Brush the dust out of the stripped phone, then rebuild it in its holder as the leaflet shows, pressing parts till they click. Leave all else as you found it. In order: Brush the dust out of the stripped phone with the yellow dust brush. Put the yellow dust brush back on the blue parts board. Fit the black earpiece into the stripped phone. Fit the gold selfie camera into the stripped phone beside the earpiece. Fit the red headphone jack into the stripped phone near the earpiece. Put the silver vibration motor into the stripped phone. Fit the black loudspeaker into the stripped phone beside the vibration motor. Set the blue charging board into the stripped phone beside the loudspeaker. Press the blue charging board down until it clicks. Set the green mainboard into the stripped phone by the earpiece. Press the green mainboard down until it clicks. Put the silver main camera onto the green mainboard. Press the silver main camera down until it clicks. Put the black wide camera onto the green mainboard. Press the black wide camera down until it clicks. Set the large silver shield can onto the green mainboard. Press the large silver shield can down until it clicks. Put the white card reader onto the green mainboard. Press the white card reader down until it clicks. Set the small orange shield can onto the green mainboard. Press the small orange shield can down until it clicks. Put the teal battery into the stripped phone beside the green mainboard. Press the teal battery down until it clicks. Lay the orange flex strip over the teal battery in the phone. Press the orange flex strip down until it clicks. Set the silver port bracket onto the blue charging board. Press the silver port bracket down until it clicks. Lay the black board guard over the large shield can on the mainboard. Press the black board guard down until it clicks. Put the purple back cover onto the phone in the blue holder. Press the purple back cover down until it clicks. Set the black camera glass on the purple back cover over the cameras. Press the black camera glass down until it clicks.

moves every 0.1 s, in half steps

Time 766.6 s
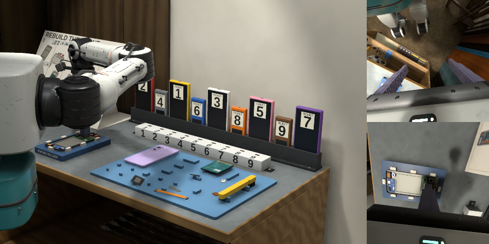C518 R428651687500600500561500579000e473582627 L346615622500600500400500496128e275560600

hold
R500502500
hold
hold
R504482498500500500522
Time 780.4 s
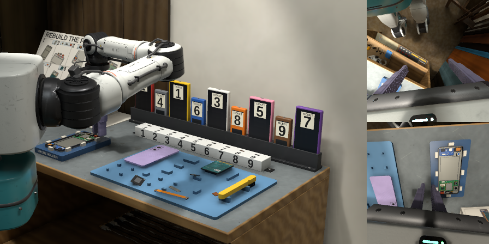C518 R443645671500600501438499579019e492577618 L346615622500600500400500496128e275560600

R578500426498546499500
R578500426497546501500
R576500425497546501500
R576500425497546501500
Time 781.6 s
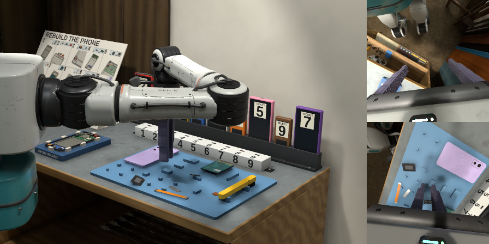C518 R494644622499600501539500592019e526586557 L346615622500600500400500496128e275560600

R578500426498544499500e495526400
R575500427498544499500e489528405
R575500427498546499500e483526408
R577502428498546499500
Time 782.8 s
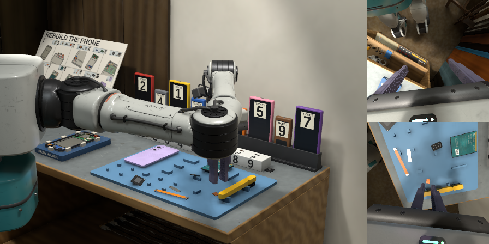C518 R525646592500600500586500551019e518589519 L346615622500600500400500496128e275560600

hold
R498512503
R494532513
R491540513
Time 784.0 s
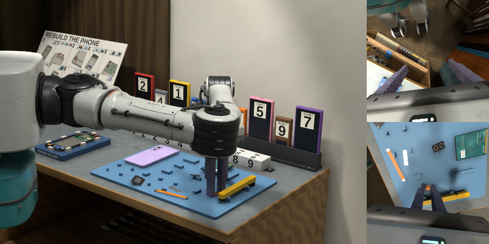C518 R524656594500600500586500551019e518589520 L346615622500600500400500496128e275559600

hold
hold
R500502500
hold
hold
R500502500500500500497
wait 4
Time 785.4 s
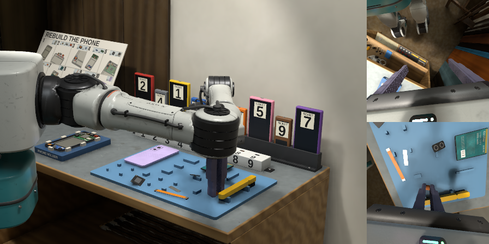C518 R524656594500600500586500551012e518589519 L346615622500600500400500496128e275559600

hold
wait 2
R501484503
R497466505
R480454520500498500500
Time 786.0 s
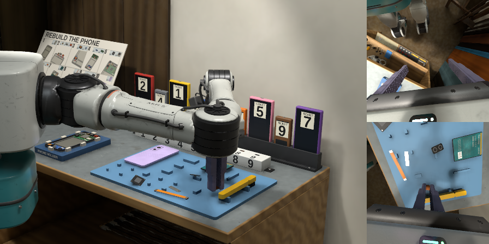C518 R523652595500600500586500551012e518589520 L346615622500600500400500496128e275559600

R459452538500496500500
R441468559500494500500
R428484572500490500500e528498587
R422494578500490500500
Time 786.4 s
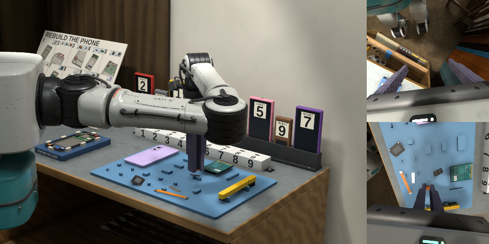C518 R509644609501600500583500556012e523588534 L346616622500600500400500496128e275560600

R421498580499490502500
R422500578501490503500
R422502578502492501500
R422500578502492501500
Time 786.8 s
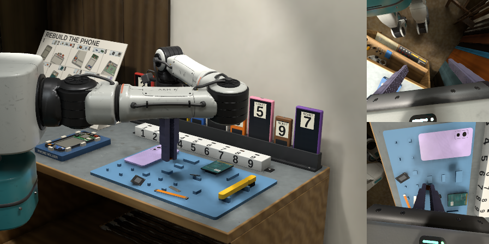C518 R494644624500600499579500561012e526585557 L346615622500600500400500496128e275560600

R423500579502490501500
R422500578502490501500
R422500578502490501500
R422500578500490500500e460490600
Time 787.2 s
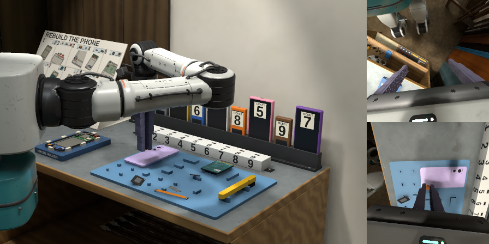C518 R474644644500600499574501567012e521584582 L346615622500600500400500496128e275560600

R422500578501490498500e449484598
R423500579503490499500e446490589
R423498579502492501500
R422500578502492501500
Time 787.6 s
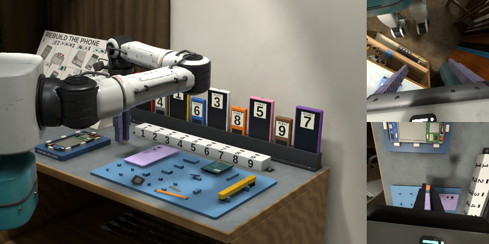C518 R459644659500600499570501572012e508582603 L346615622500600500400500496128e275560600

R422500578502490501500
R423500579502490501500
R424502578503490499500
R434504567504492500500
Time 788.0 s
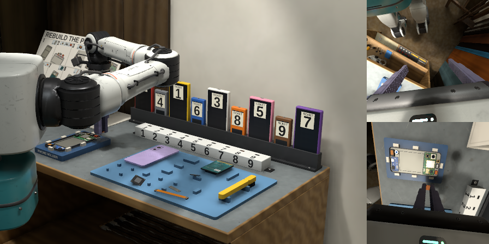C518 R440645678500600499564501577012e489581620 L346615622500600500400500496128e275560600

R448508555504494500500
R470514536502496501500
R486518517
R497512508503498499500
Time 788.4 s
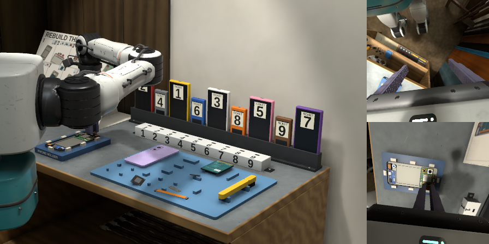C518 R434648685500600499562501579012e478583625 L346615622500600500400500496128e275560600

hold
hold
hold
hold
R501506498
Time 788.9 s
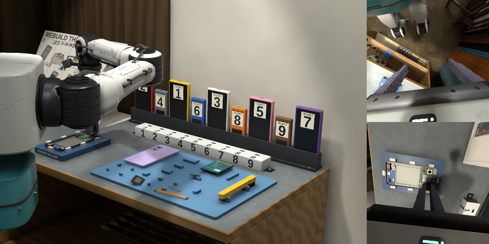C518 R434648685500600500561500579012e479583625 L346615622500600500400500496128e275560600

R501514498
R500516500
R500510500
R500504500
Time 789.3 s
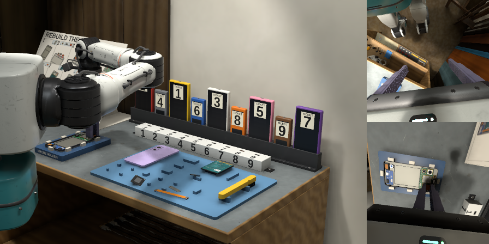C518 R434651685500600500561500579012e479584625 L346615622500600500400500496128e275560600

R500502500
hold
hold
R500500500500500500504
hold
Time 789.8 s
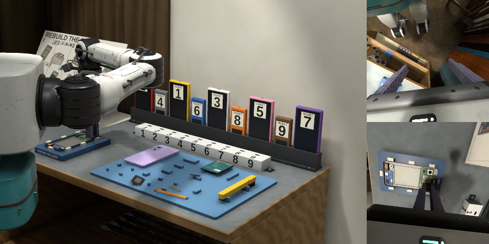C518 R434651685500600500561500579012e479584625 L346615622500600500400500496128e275560600

R500496500
R500484500
R500472500
R500480500
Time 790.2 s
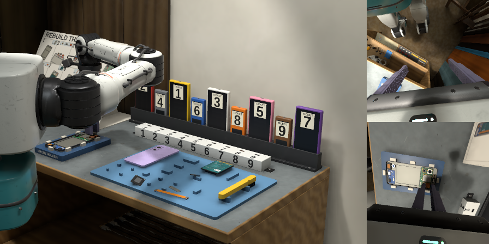C518 R434647685500600500561500579016e479583625 L346615622500600500400500496128e275560600

R500494500
hold
hold
R500500500500500500484
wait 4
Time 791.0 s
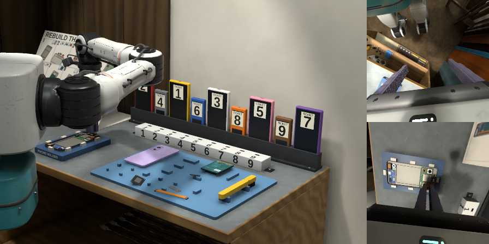C518 R434647685500600500561500579000e479582625 L346615622500600500400500496128e275560600

hold
R500506500
R499520502
R500524500
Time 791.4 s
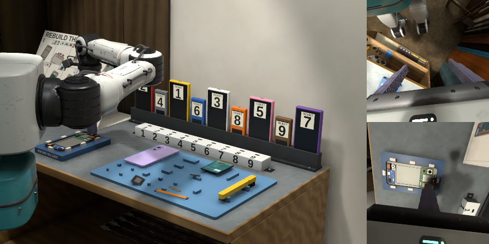C518 R434649685500600500561500579000e479583625 L346615622500600500400500496128e275560600

R500518500
R500512500
R500514500
R498520499
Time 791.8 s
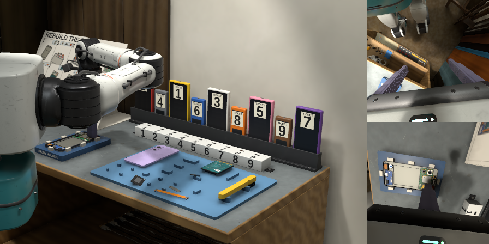C518 R434651685500600501561499579000e479584625 L346615622500600500400500496128e275560600

R500528500
R500530500
hold
R498522499
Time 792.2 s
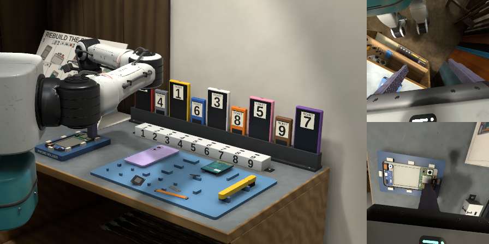C518 R434651685500600501562499579000e479585625 L346615621500600501400500496128e275560600

R498508499
R498502499
R498502499
hold
hold
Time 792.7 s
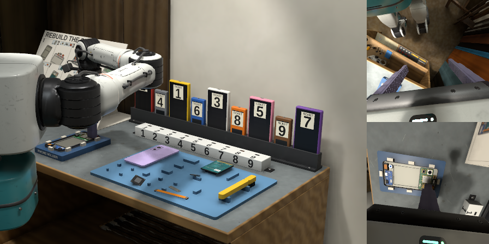C518 R434651685500600500561500579000e479584625 L346615622500600500400500496128e275560600

hold
R504482498499500502540
R513464491499500502540
R543464478500500500540
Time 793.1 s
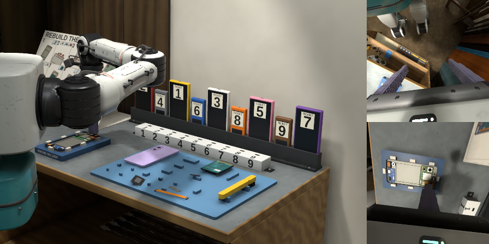C518 R436646684500600500561500579006e480583624 L346615622500600500400500496128e275560600

R572478461500500500540
R588490452500500500540
R592498449500500500540
R593500448498500499528e575496439
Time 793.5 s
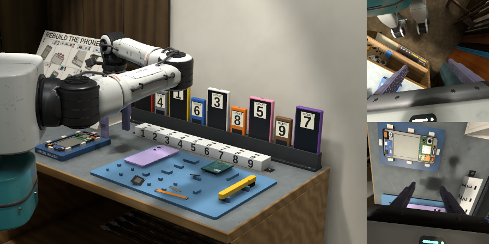C518 R453644675500600501561499579077e497582614 L346615622500600500400500496128e275560600

R593500448
R593500448
R594502449
R593500450
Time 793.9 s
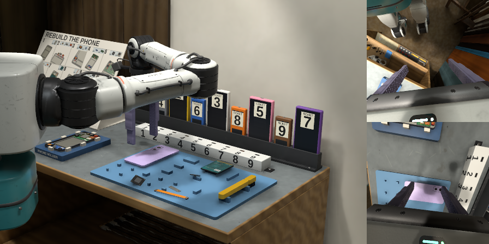C518 R476644661500600501561499579085e512582598 L346615622500600500400500496128e275560600

R592500449
R592502449
R593502448499502502500
R593500448
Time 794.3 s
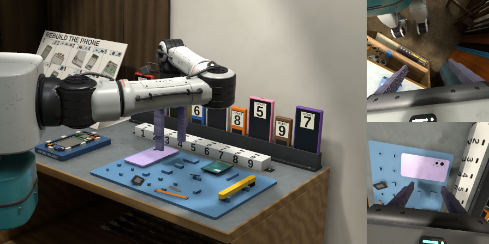C518 R497645650499600501562500578085e521584581 L346615622500600500400500496128e275560600

R592500449498500499500
R591500451
R591500451
R584500454
